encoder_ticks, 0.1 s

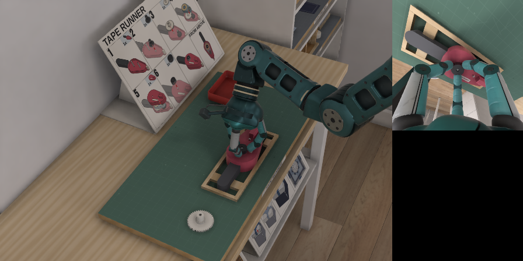R joints 5 25 72 39 -111 76, 498 32 74, 0 0 -100, 33 -95 0, 24, tips 0 -20 152, 17 10 152, -18 10 152. Torso joints 766. Camera -172 821 1098, 53 -50 -68, -71 -70 -3
2102,2336,2865,2494,790,2912,24,0,-20,152,17,10,152,-18,10,152,766

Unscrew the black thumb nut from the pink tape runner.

2110,2281,2956,2507,916,3126,26,0,-21,152,19,11,152,-19,11,152,766
